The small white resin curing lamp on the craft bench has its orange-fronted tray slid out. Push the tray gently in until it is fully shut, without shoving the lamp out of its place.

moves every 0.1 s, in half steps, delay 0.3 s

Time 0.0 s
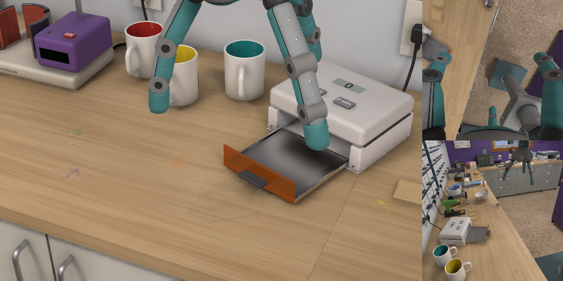C535 R510588403511599492442500418185t500394679i591553679m409553679e411518352

hold
Rt500509504i496498502m504498502
Rt500545512i479490509m521488509
Rt500584508i454478512m544474512
Rt500611487i441471509m556467509
Rt500595470i448474503m550470502
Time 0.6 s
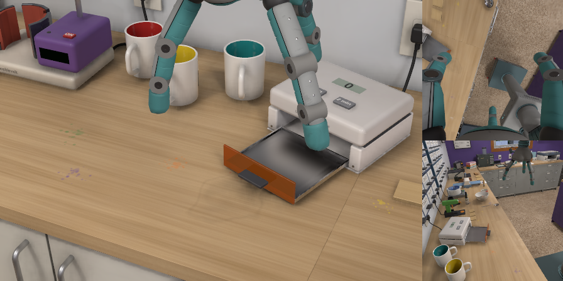C535 R510588403511599492442500418185t500396680i591552679m409552679e411518352

Rt500555474
Rt500520486i490495499m507495500
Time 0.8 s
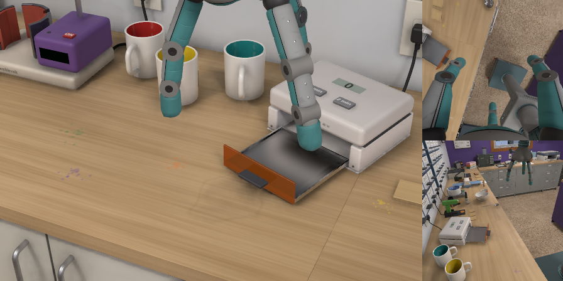C535 R510588403511599492442500418135t500438691i573544687m427542687e411518352

Rt500505496i501500499m502499499
Rt500495503i494494490m506497490
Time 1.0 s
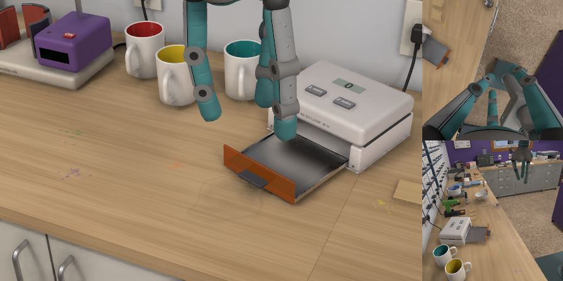C535 R510588403511599492442500418046t500510677i536526692m462521691e411518352

Rt500484510i495493468m508496467
Rt500473516i497494449m502500450
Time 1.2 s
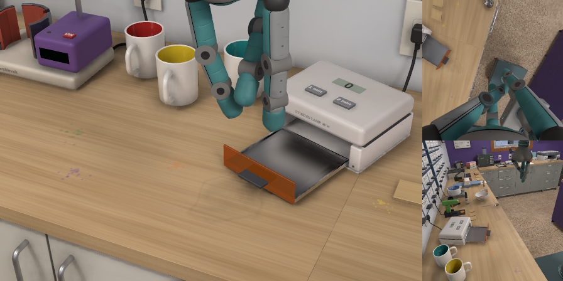C535 R510588403511599492442500418041t500530663i523519691m474514690e411518352

Rt500481510i509501454m494504457
Rt500487506m492506473
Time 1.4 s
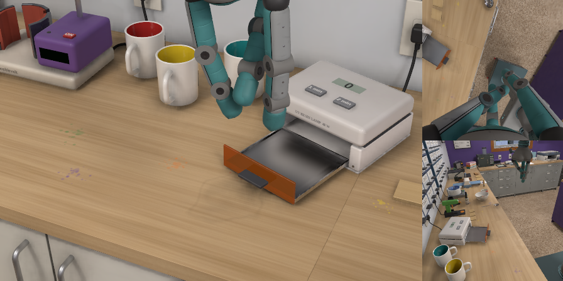C535 R510588403511599492442500418038t500530663i523518688m476513688e411518352

Rt500494502i506503493m496503489
Rt500494502i503502497m497502496
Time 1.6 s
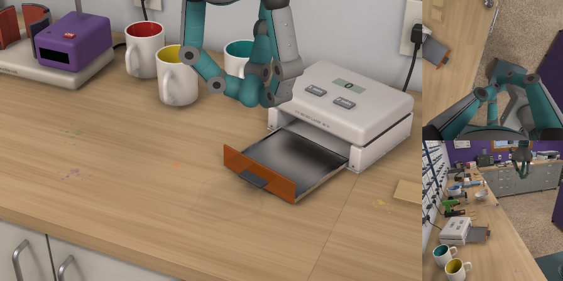C535 R510588403511599492442500418018t500518670i517510661m483509660e411518352

Rt500495502
R498506511502498500500
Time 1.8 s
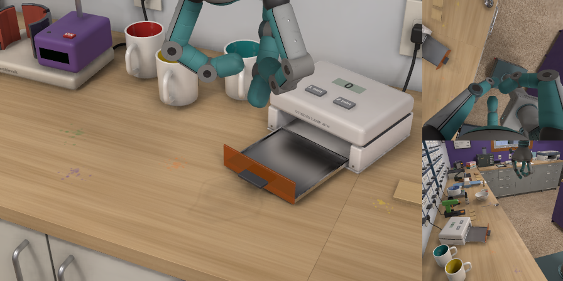C535 R510588403511599492442500418019t500506677i522512635m478513636e411518352

R494516528504496499500
R490528547507494496500
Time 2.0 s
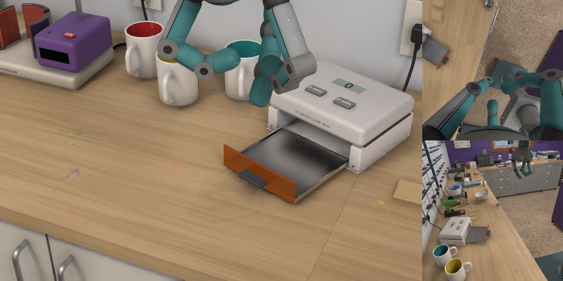C535 R510588403511599492442500418019t500503678i524514634m476514633e411518352

R487538562511492495500
R483548573511490495500
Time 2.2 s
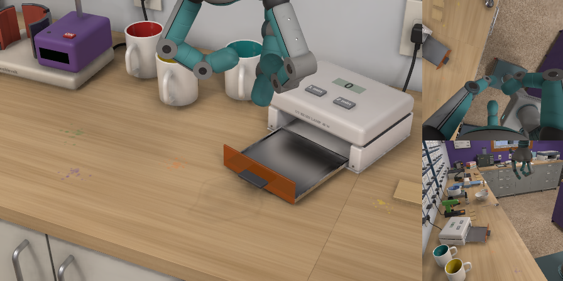C535 R510589404512599493443501418019t500501679i525514632m475514632e411518352

R481556580511488495500
R481562582513488495500
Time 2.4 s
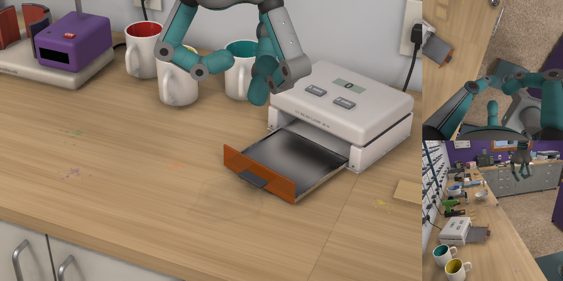C535 R509592409513599495444503417019t500500679i525514632m475515632e411518352

R481564580515490495500
R480568578514490497500
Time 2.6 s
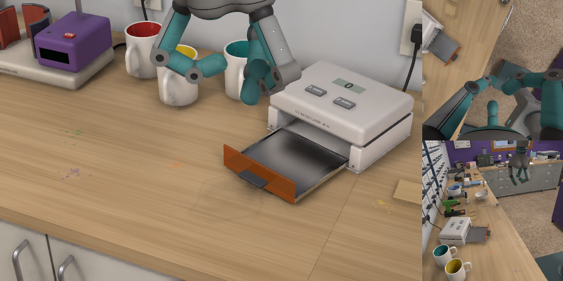C535 R508597417514599500448507415019t500500679i525514632m475515632e411519353

R482570576514490497500
R483576571513490495500
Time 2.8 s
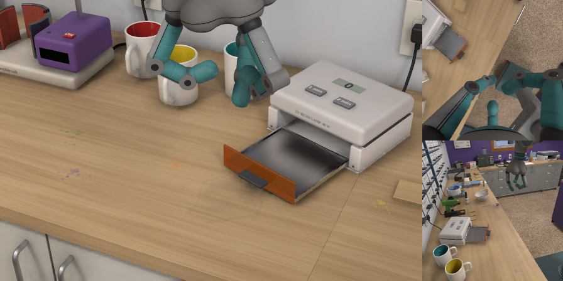C535 R505604426516599505452512413019t500500679i525514632m475515633e412519355

R486578567515490495500
R489584562515490495500
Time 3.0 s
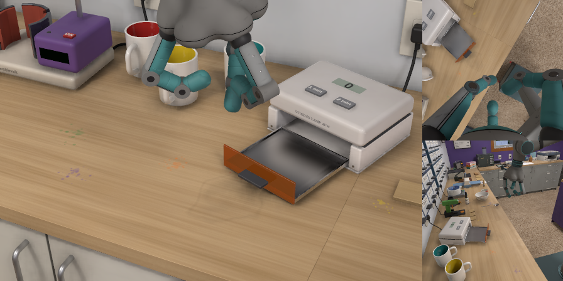C535 R503611435517598510455516412019t500500679i525514632m475515633e413520358

R492588557513488495500
R496586548513490495500
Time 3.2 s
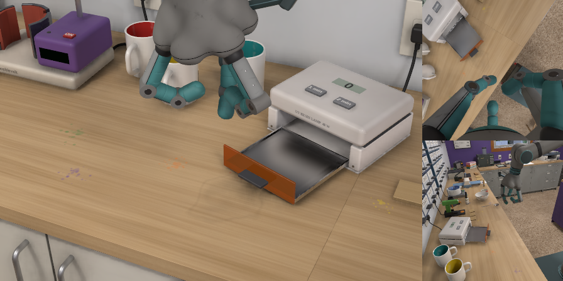C535 R501619443518597514459521411019t500500679i525514632m475515633e415522361

R502582536512492497500
R504570526510494498500
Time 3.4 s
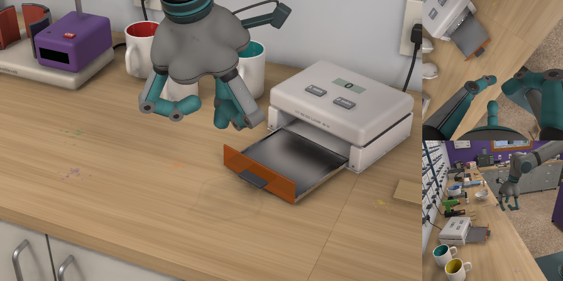C535 R500629450519596520462526411019t500500679i525514632m475515633e416524365

R505556515508496498500
R506538509
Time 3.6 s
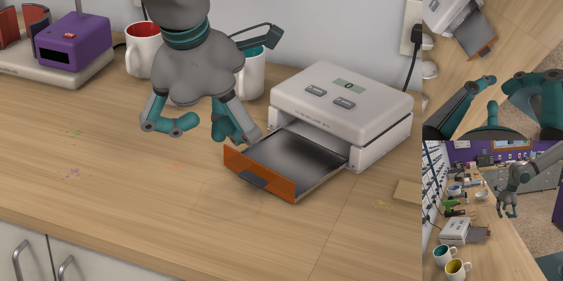C535 R499638456520595524466530411019t500500679i525514632m475515633e419526369

R503524503
R502512502
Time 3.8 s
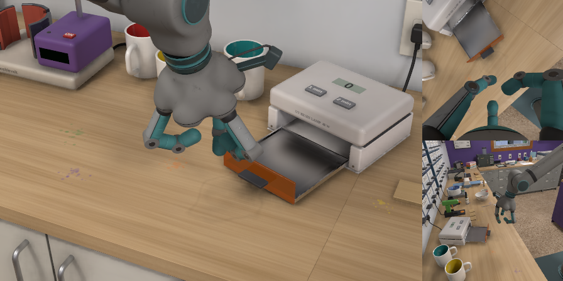C535 R500646459519594528468533411019t500500679i525514632m475515633e421528373

R502506500
hold
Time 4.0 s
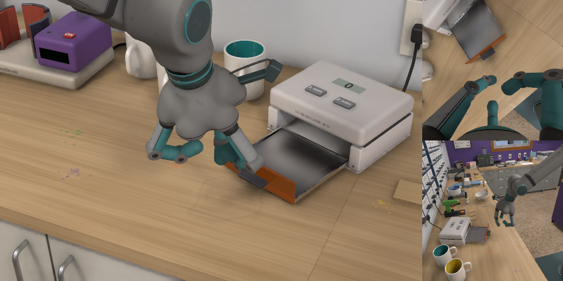C535 R500651461519594529470534411019t500500679i525514632m475515633e422530374

hold
R500502500
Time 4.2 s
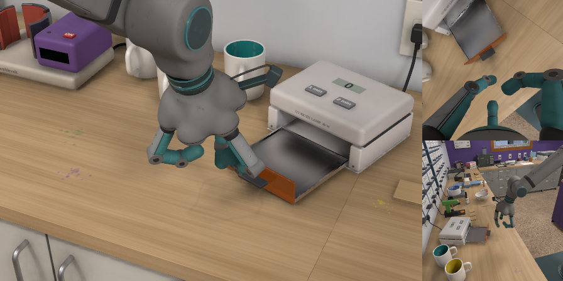C535 R500653461519594529470534411019t500500679i525514632m475515633e423530375

R503518503502500498500
R508538507
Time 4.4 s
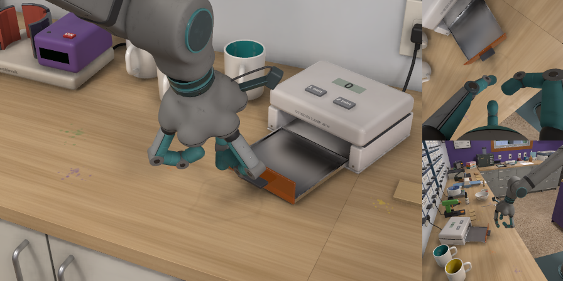C535 R501653461519594530470534411019t500500679i525514632m475515633e423530375

R512556510
R520564516502500498500
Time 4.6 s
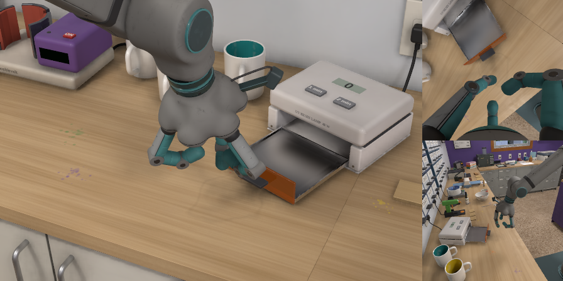C535 R501653461519593530470535411019t500500679i525514632m475515633e423530375

R525554521
R528538525502500498500
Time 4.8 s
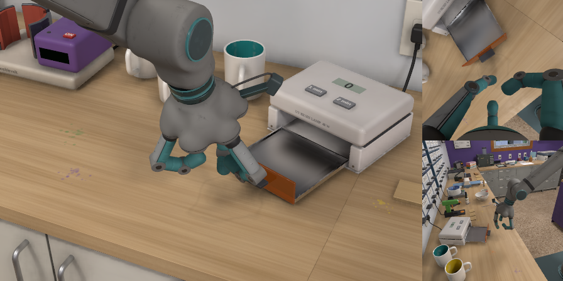C535 R501657462520593530470535411019t500500679i525514632m475515633e424532377

R528518527
R526506525502500498500
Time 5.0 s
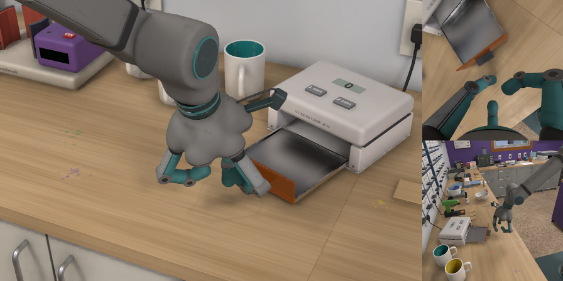C535 R503664463521593530470535411019t500500679i525514632m475515633e427535381

R526498527
R529498528502500498500
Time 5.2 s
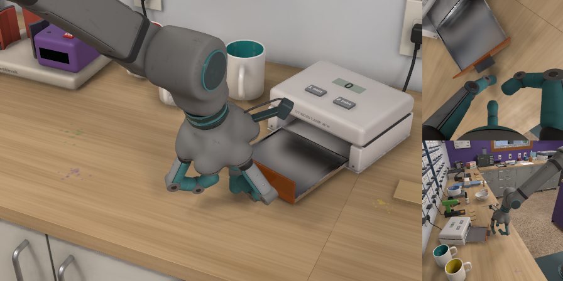C535 R507669466521593530470536411019t500500679i525514632m475515633e430539385

R532498532
R534500533502500498500t500498501
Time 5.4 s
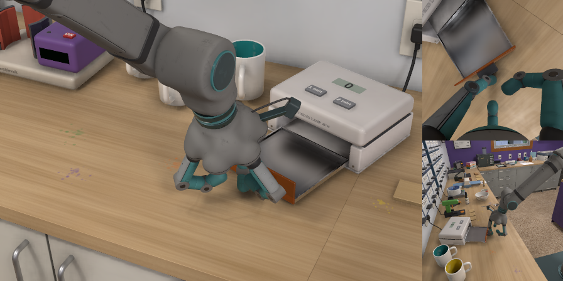C535 R509670469522593531470536412020t500501678i525514632m475515633e432541387

R534500533
R534500533503502497500
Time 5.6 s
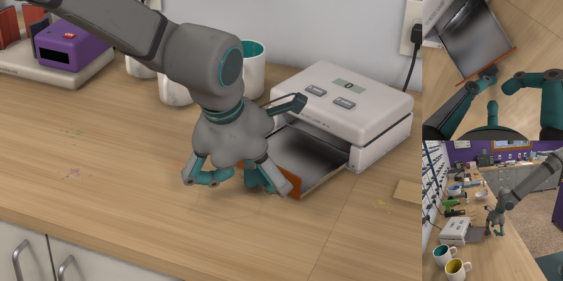C535 R513669472522592531471537412020t500501678i525514632m475515633e434543389

R536500533
R536500535t500497502
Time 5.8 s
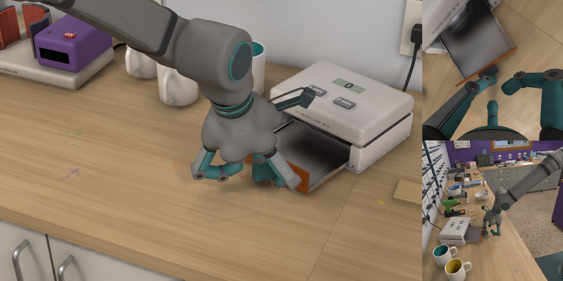C535 R516669476523592531471537412020t500501678i525514632m475515633e436545392

R534500535502500498500
R534500533
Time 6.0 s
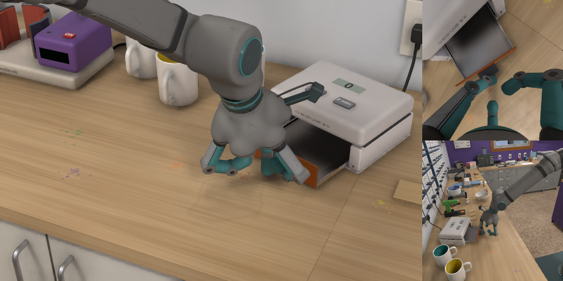C535 R520669480524592532471538412020t500501678i525514632m475515633e438548394

R531498530
R526498525502500498500
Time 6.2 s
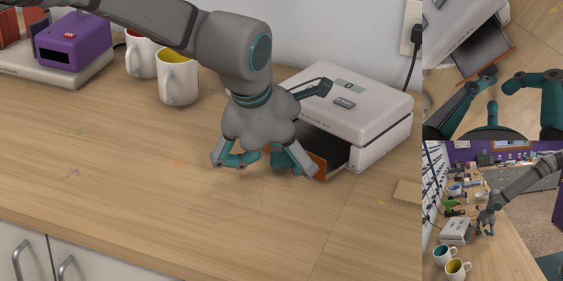C535 R524669484524592532471538412020t500501678i525514632m475515633e440551397

R521498520
R513500513
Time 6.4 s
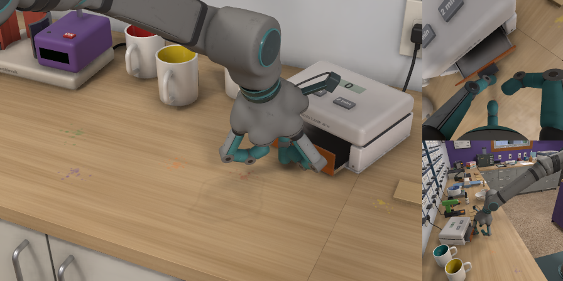C535 R528669487524591532471539413019t500500679i525514632m475515633e442554399

R508500508t500499500
R505500505
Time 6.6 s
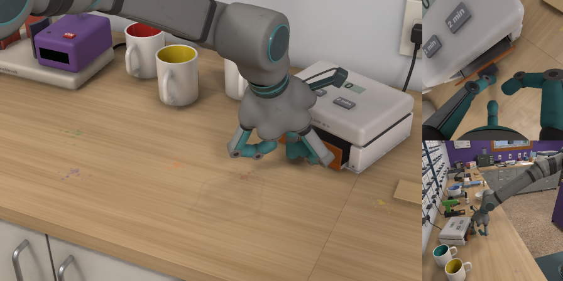C535 R531669490525591533471539413019t500500679i525514632m475515633e444557401

R503498503
R503498503
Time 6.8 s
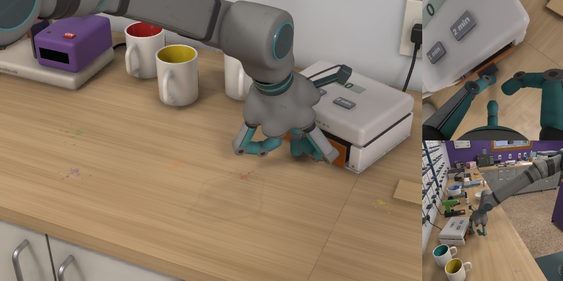C535 R532669492525591533471539413019t500500679i525514632m475515633e445559402

hold
R503500503
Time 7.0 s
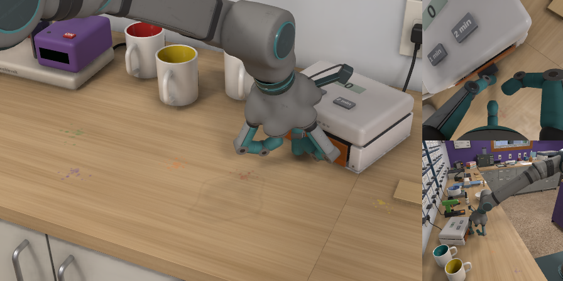C535 R533669492525591533471539413019t500500679i525514632m475515633e445559402

hold
Rt500496502
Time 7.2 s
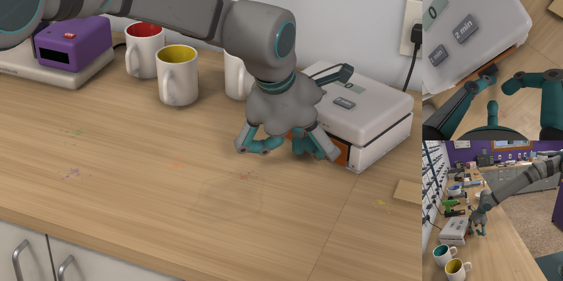C535 R533669493525591533471539413020t500501678i525514632m475515633e445559403

hold
hold
